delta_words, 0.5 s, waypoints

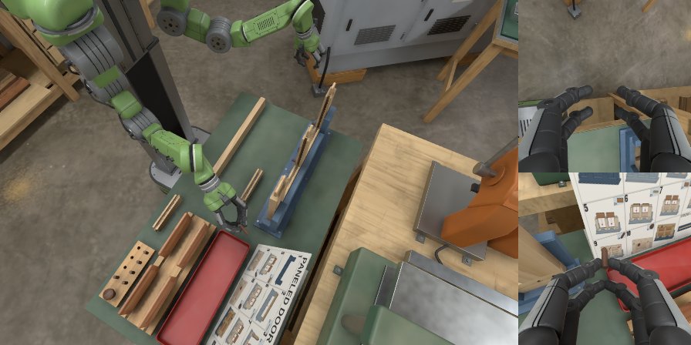R -55 822 208, 49 67 -55, -74 -1 -67, 4, tips 18 -9 147, 18 11 147, -18 6 146, -18 -5 146. L 224 802 885, 34 94 10, 82 -25 -51, 34, tips 19 25 146, 18 -25 146, -18 -26 147, -18 25 147. Base. Camera 972, 1 91 42, 100 -1 0

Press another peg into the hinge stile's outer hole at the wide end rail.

R right 33 down 48 away 48 tipnear 17 ccw 13 tipleft 4 close 4t500512494i500483491m500486493r500514493 L right 0 tipaway 0 close 1t500500500i500500500m500500500 B500500500
